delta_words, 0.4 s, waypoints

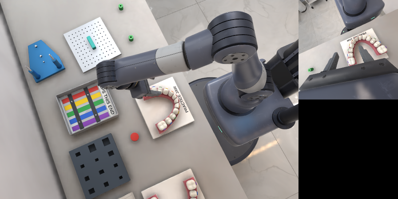R 18 865 305, 58 80 16, 28 0 -96, 66. Base. Camera 1868, 0 96 27, 100 0 0

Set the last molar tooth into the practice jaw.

R right 9 up 21 tipaway 0 B500500500
